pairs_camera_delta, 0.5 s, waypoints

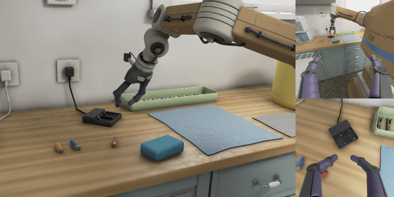R -71 12 1041, -40 72 57, 75 -10 66, 32, tips 0 -26 146, 0 23 146. L 345 127 296, -24 -6 97, 97 -2 24, 126, tips 0 75 146, 0 -74 147. Camera 411, 4 -96 -29

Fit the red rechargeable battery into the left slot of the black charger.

R: position x=-16 y=+37 z=-74 rotation rx=-18.4 ry=+32.8 rz=+1.0 grip=-5 thumb thumb_x=+0 thumb_y=+4 thumb_z=+0 index index_x=+0 index_y=-1 index_z=+0 | L: position x=+0 y=+0 z=+0
